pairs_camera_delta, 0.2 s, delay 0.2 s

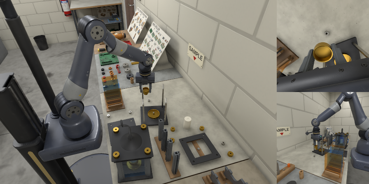R 46 -10 1113, 5 78 63, 99 2 -11, 45. Base. Camera 1652, -5 -78 -63

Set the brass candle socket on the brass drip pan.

position x=+36 y=-13 z=-106 rotation rx=-0.5 ry=-3.4 rz=-3.2 grip=-10 | base forward=+0 left=+0 turn_left=+0.0
